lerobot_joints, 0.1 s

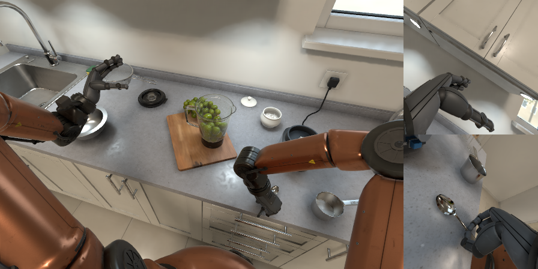R joints 4 57 30 117 113 -78 10, 357 -99 3, 3 8 -100, -34 -94 -9, 0, tips 15 30 90, 16 44 91, 6 37 55, -8 36 48. L joints 50 18 2 115 111 84 -77, 463 383 351, 57 -81 13, -74 -58 -34, 81, tips 13 10 103, 18 -89 104, 3 -89 105, -11 -90 102. Torso joints 183. Camera 55 23 659, 63 19 -76, 29 -96 0
{"right_j1.pos": 4.4, "right_j2.pos": 57.4, "right_j3.pos": 29.7, "right_j4.pos": 116.6, "right_j5.pos": 113.4, "right_j6.pos": -77.6, "right_j7.pos": 10.0, "right_grip.pos": 0, "right_thumb_x.pos": 14.8, "right_thumb_y.pos": 30.0, "right_thumb_z.pos": 90.1, "right_index_x.pos": 15.9, "right_index_y.pos": 44.1, "right_index_z.pos": 90.9, "right_middle_x.pos": 5.8, "right_middle_y.pos": 37.3, "right_middle_z.pos": 54.9, "right_ring_x.pos": -8.4, "right_ring_y.pos": 35.9, "right_ring_z.pos": 48.5, "left_j1.pos": 49.6, "left_j2.pos": 17.8, "left_j3.pos": 2.0, "left_j4.pos": 115.2, "left_j5.pos": 110.8, "left_j6.pos": 83.5, "left_j7.pos": -77.1, "left_grip.pos": 100, "left_thumb_x.pos": 12.6, "left_thumb_y.pos": 10.3, "left_thumb_z.pos": 103.3, "left_index_x.pos": 17.8, "left_index_y.pos": -89.0, "left_index_z.pos": 104.3, "left_middle_x.pos": 3.3, "left_middle_y.pos": -89.5, "left_middle_z.pos": 105.3, "left_ring_x.pos": -10.6, "left_ring_y.pos": -90.1, "left_ring_z.pos": 102.1, "t1.pos": 183.1}

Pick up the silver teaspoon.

{"right_j1.pos": 4.0, "right_j2.pos": 56.2, "right_j3.pos": 29.4, "right_j4.pos": 120.9, "right_j5.pos": 108.8, "right_j6.pos": -76.5, "right_j7.pos": 7.0, "right_grip.pos": 0, "right_thumb_x.pos": 15.3, "right_thumb_y.pos": 33.8, "right_thumb_z.pos": 88.3, "right_index_x.pos": 16.7, "right_index_y.pos": 40.5, "right_index_z.pos": 88.7, "right_middle_x.pos": 5.7, "right_middle_y.pos": 37.3, "right_middle_z.pos": 55.1, "right_ring_x.pos": -8.4, "right_ring_y.pos": 35.9, "right_ring_z.pos": 48.5, "left_j1.pos": 49.6, "left_j2.pos": 17.8, "left_j3.pos": 2.0, "left_j4.pos": 115.2, "left_j5.pos": 110.8, "left_j6.pos": 83.5, "left_j7.pos": -77.1, "left_grip.pos": 100, "left_thumb_x.pos": 12.6, "left_thumb_y.pos": 10.3, "left_thumb_z.pos": 103.3, "left_index_x.pos": 17.8, "left_index_y.pos": -89.0, "left_index_z.pos": 104.3, "left_middle_x.pos": 3.3, "left_middle_y.pos": -89.5, "left_middle_z.pos": 105.3, "left_ring_x.pos": -10.6, "left_ring_y.pos": -90.1, "left_ring_z.pos": 102.1, "t1.pos": 183.1}
